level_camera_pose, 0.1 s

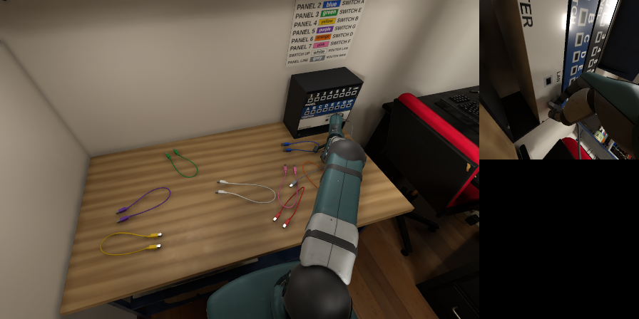R 472 669 838, 61 31 73, -16 -85 50, 1, tips 16 35 124, 16 58 126, 7 44 64. Base. Head -15 49. Camera 1562, 0 75 66, 100 0 0
R618667459561531573484415550001t500500500i500500500m500500500 B500500500 E500500

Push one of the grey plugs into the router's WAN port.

R618668455560538571488417554000t501511497i502489496
